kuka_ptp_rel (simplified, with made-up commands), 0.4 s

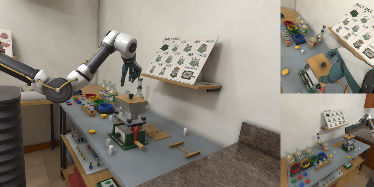R joints 54 23 87 53 -103 -12, 596 -275 334, 1 24 -97, 85 50 13, 76, tips 15 1 125, 24 93 126, 6 92 126, -10 40 63, -21 39 57. Torso joints 418. Base. Camera 142 -1021 471, 57 79 -22, 82 -57 8

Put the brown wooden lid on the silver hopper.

PTP_REL {A1 -4.25, A2 11.11, A3 12.19, A4 23.13, A5 -2.39, A6 11.09}
GRIP(78.1)
SET_ring({ring_x 0.1, ring_y 0.3, ring_z 1.1})
SET_little({little_x 0.7, little_y 0.0, little_z 1.2})
